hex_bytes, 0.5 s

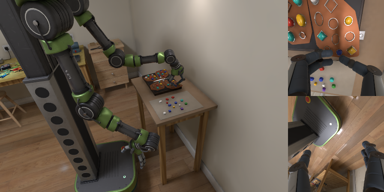R -149 874 607, -30 95 5, 80 28 -53, 126, tips 0 -75 146, 12 74 147, -12 74 147. L 168 680 1065, -12 99 -3, 97 12 23, 13, tips 0 15 129, 12 -15 131, -12 -14 130. Base. Camera 1505, -5 58 81, 100 9 0

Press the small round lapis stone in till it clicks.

8008008008008008000008008008008008008008008008008237D18C3840807800E308008077F38008008008007F1800800800800
